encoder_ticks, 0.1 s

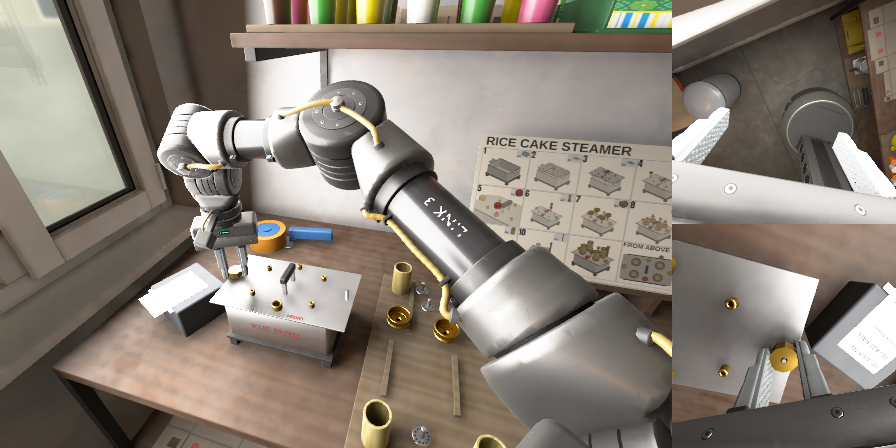R joints 111 7 -119 60 -78 31 164, 642 -158 130, 0 0 -100, 38 92 0, 26. L joints -9 135 30 126 -72 44 155, 360 395 281, 0 0 -100, 10 -99 0, 110. Torso joints 603. Base. Head -34 32. Camera 124 -51 541, 70 -48 -53, -56 -83 0
3314,2124,693,2734,1165,2403,3915,26,1946,3579,2389,3479,1232,2545,3811,110,603,0,0,2048,1657,2408

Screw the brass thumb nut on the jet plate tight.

3313,2121,691,2728,1165,2406,3913,38,1946,3579,2389,3478,1232,2545,3809,110,603,0,0,2048,1657,2408
